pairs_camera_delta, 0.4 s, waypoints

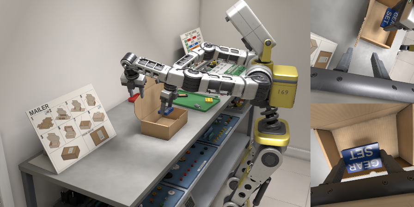R 57 31 1821, -14 88 46, 47 -35 81, 79. L -89 -43 1656, 12 69 72, 95 13 -29, 44. Base. Camera 1699, 0 -92 -38

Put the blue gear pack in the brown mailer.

R: position x=-15 y=+27 z=-14 rotation rx=-0.1 ry=-0.5 rz=+0.4 grip=-10 | L: position x=+0 y=+0 z=+0
